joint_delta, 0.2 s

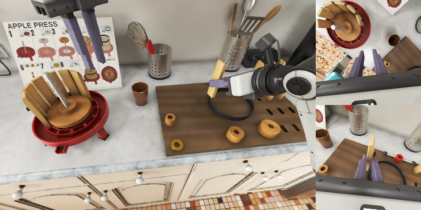R joints 29 31 -13 125 38 -88 13, 557 -194 143, 74 29 -61, 37 -93 0, 11. L joints 127 29 -108 80 -59 96 103, 492 168 261, 1 0 -100, 83 -56 1, 27. Torso joints 385. Base. Head 1 46. Camera 150 1 457, 69 1 -72, 1 -100 0

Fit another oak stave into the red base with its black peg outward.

R531445436524480466521489 L487421528481518492500500 B500500500 E500499
